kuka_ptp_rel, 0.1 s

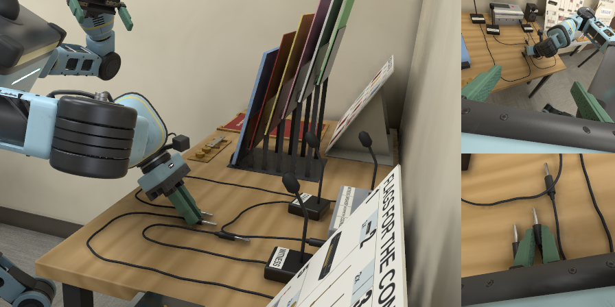R joints 121 30 -106 121 -135 95 118, 515 -143 16, 59 -24 -77, -38 -92 -1, 12. L joints 90 60 9 143 120 -85 -149, 302 202 354, 39 -77 -50, -84 -52 14, 110. Torso joints 336. Camera 489 -965 434, 11 94 -33, 99 -9 6

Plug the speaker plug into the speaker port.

R: PTP_REL {A1 0.75, A2 0.43, A3 0.74, A4 0.02, A5 0.94, A6 0.10, A7 -0.88}
R: GRIP(0.3)
